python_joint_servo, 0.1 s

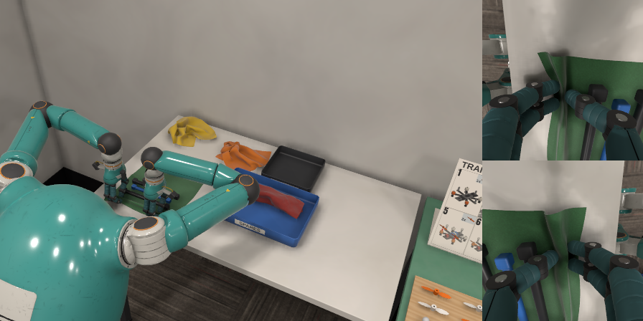R joints 109 55 -64 133 93 -95 -75, 358 -77 17, 0 1 -100, -100 5 0, 10, tips 0 -14 145, 12 14 146, -12 13 146. L joints 114 57 -70 133 -85 91 101, 359 81 17, 1 0 -100, 100 0 1, 5, tips 0 11 145, 12 -11 146, -12 -11 146. Torso joints 326. Base. Camera -546 -745 1163, 71 29 -64, 42 -91 5
right.servo_j([1.903, 0.960, -1.111, 2.314, 1.631, -1.666, -1.308])
right.gripper.move(0.010)
right.move_thumb(0.000, -0.014, 0.145)
right.move_index(0.012, 0.014, 0.146)
right.move_middle(-0.012, 0.013, 0.146)
left.servo_j([1.995, 1.003, -1.219, 2.323, -1.487, 1.581, 1.769])
left.gripper.move(0.005)
left.move_thumb(0.000, 0.011, 0.145)
left.move_index(0.012, -0.011, 0.146)
left.move_middle(-0.012, -0.011, 0.146)
torso.move(0.326)
base.move(0.000, 0.000, 0.000)

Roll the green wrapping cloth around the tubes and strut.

right.servo_j([1.899, 0.960, -1.114, 2.304, 1.627, -1.665, -1.320])
right.gripper.move(0.002)
right.move_thumb(0.000, -0.010, 0.146)
right.move_index(0.012, 0.010, 0.146)
right.move_middle(-0.012, 0.009, 0.147)
left.servo_j([1.990, 1.001, -1.223, 2.314, -1.494, 1.580, 1.760])
left.gripper.move(0.000)
left.move_thumb(0.000, 0.008, 0.145)
left.move_index(0.012, -0.007, 0.146)
left.move_middle(-0.012, -0.007, 0.146)
